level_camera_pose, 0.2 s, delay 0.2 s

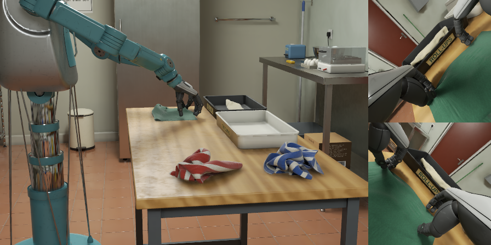R 13 416 2134, 0 100 0, 96 0 27, 45, tips 15 18 125, 22 78 126, 3 79 126. L -1 422 2319, 1 100 0, -100 1 1, 0, tips 17 -45 122, 21 -55 126, 4 -51 123. Base. Camera 437, 0 21 98, 100 1 0
R503604784500600500596500527045t500500500i500500500m500500500 L500606830501600500400501501000t500500500i500500500m500500500 B500500500

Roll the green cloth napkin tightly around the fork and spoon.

R503603783499600499596501527056t500493499i499505500m501503500 Lt501480491i498519492m500504498
